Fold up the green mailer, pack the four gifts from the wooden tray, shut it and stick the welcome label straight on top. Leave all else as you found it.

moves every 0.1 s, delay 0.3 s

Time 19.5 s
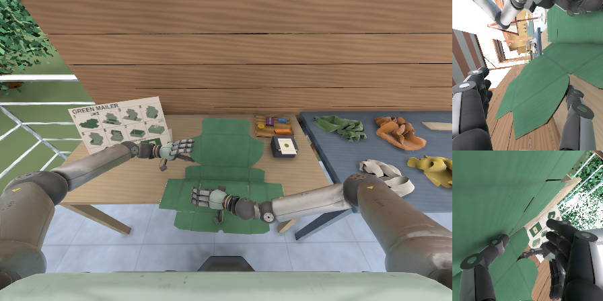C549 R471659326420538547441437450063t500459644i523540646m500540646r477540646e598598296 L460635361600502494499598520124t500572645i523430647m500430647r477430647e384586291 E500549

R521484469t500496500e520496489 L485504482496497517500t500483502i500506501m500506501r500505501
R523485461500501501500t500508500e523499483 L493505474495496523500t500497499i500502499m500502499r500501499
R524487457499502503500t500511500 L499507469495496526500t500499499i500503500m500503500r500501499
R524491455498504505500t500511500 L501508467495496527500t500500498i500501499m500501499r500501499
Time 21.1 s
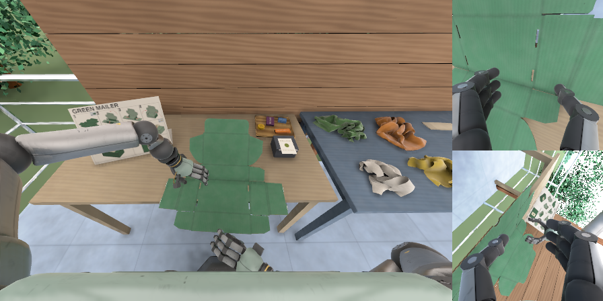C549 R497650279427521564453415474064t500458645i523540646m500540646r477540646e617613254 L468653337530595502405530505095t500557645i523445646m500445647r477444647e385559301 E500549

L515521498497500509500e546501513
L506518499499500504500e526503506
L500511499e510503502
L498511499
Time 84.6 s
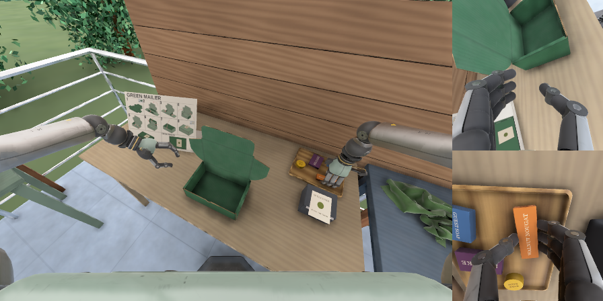C549 R625663345500600500456500410029t500477644i523523646m500523647r477524646e631553280 L439637355577564500451558436040t500529645i523472646m500472646r477472647e369556284 E500549

R499462499
R500474499
R500491499
R500499499
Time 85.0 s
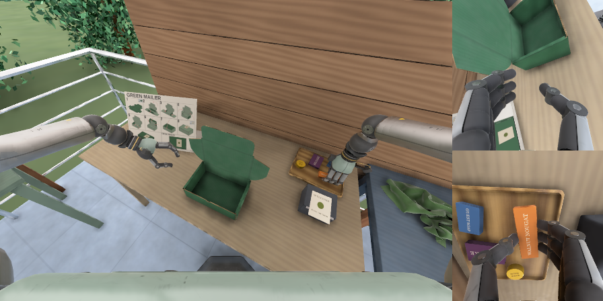C549 R625657345500600500456500410029t500477644i523523646m500523647r477524647e633550278 L439637355577564500451558436040t500529645i523472646m500472646r477472647e369556283 E500549

hold
R498497498
R491486493500503500500
R481476488500506500500
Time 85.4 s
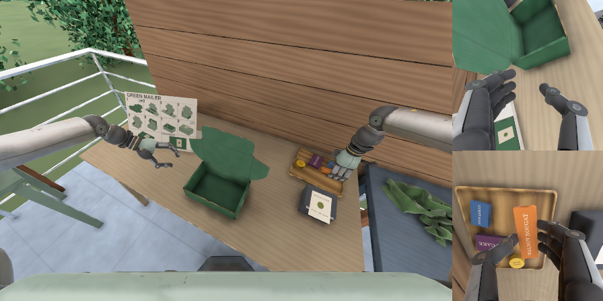C549 R625648345500600500456500410029t500477644i523523646m500523647r477524647e633547277 L439637355577564500451558436040t500529645i523472646m500472646r477472647e369556284 E500549

R469479481500510500500
R460489475500513500500e504496492
R456495472500515500500
R455496472500516500500
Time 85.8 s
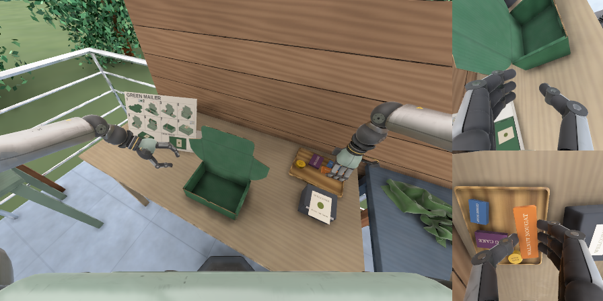C549 R621643342500600500452500412029t500477644i523523646m500523647r477524647e635546274 L439637355577564500451558436040t500529645i523472646m500472646r477472647e369556283 E500549

R454497472500516500500
R455497472500515501500
R455496471499515501500
R454496472500516501500e491491515
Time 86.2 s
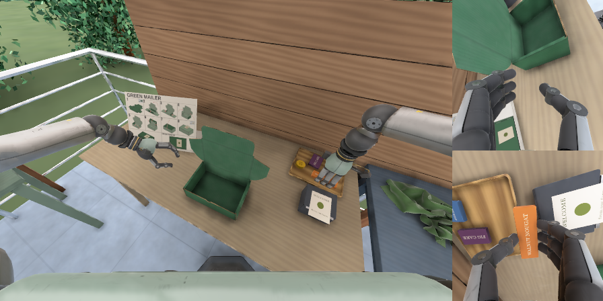C549 R605640333501600501437501422029t500477644i523523646m500523647r477524647e637546270 L439637355577564500451558436040t500529645i523472646m500472646r477472647e370556284 E500549

R454497472500516501500e487486520
R454496472500516501500e485490523
R455496472499515500500e483495527
R455496473499515500500e477496532
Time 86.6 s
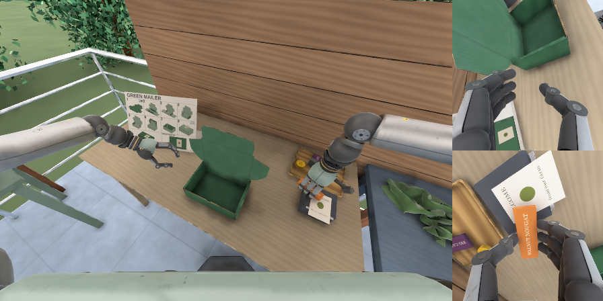C549 R583639319501600501419501442029t500477644i523523646m500523647r477524647e635545274 L439637355577564500451558436040t500529645i523472646m500472646r477472647e369556284 E500549

R453497480500516501500e467489537
R451498487500516501500e458483541
R449498494500516501500e452488541
R449499501500516501500e451496537
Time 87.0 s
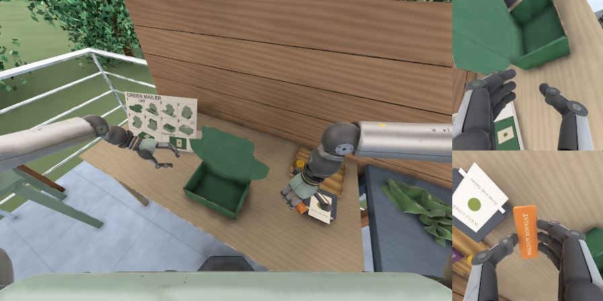C549 R563638308501600500408501462029t500477644i523523646m500523647r477524647e627541286 L439637355577564500451558435040t500529645i523472646m500472646r477472647e370556284 E500549

R448500506500516501500e448500534
R450500511500516500500t500518494r500489497e450502529
R452500516500515501500e453503522
R453500521500515501500e454496517
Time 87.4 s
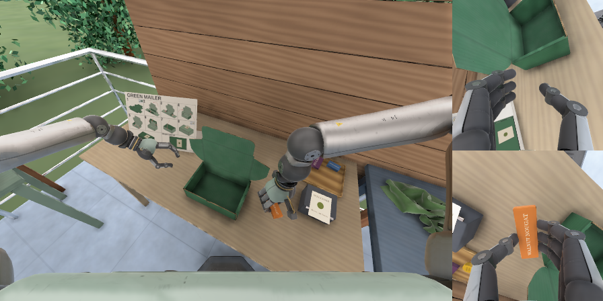C549 R544637304501600500402501482029t500477644i523523646m500523647r477524647e607536303 L439637355577564500451558436040t500529645i523472646m500472646r477472647e370557284 E500549

R454500523500516501500e451491513
R455501524501515500500e454498511
R455501524501515500500e457506509
R454500524501515501500e456506506
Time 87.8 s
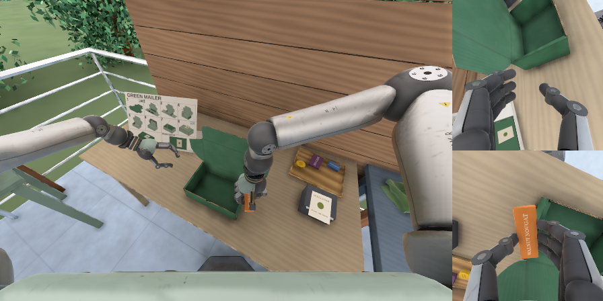C549 R521638310500600500400500505029t500477645i523523646m500523647r477523646e585536314 L439638355577564500451558435040t500529645i523472646m500472646r477472647e370556284 E500549

R455500524501515501500
R458500522501514501500
R475500512500509501500
R493500503
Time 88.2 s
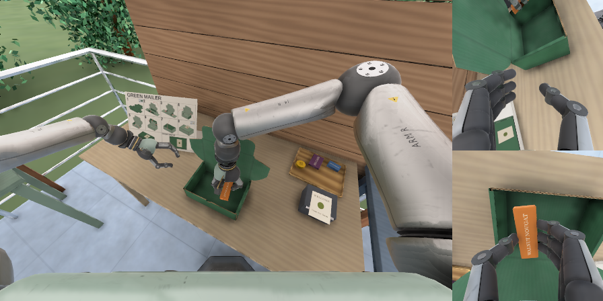C549 R498638323501600500405501531029t500477645i523522646m500523647r477523646e565536318 L439637355577564500451558436040t500529645i523472646m500472646r477472647e370556283 E500549

R502499499
hold
R501499499501500500500
R500499499
